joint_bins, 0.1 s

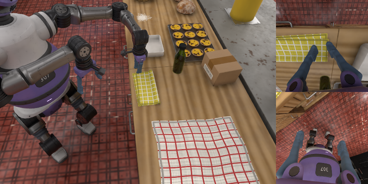R joints 104 -3 -90 78 -76 92 -99, 436 88 174, 0 0 -100, 0 -100 0, 100. L joints 67 65 -63 100 85 -97 -88, 470 391 57, -3 -5 -100, -87 50 0, 26. Torso joints 205. Camera 986 -233 871, -39 48 -79, 77 64 0

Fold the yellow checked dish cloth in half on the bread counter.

128 128 128 128 128 128 128 255 125 127 127 127 126 132 128 67 128
